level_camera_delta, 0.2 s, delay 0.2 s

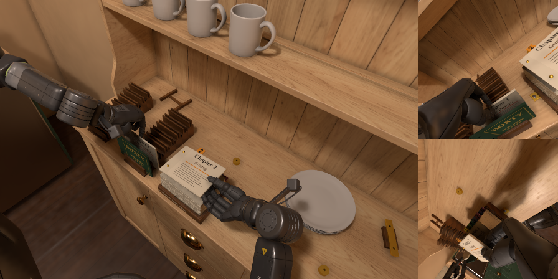R 27 593 364, -73 -1 68, 6 100 7, 1, tips 15 37 124, 22 52 126, 4 52 124, -12 50 121, -28 50 109. L -196 599 525, 6 100 6, -63 8 -77, 0, tips 15 -38 125, 16 -57 126, 7 -43 75, -10 -41 66, -21 -39 60. Base. Camera 726, 2 76 65, 100 -3 0

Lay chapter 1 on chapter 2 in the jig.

R500505501500500500499t500513495i499491497m500498499r500498499 L500500500t501488496i502513495m500500497r500500497l501500497 B500500500
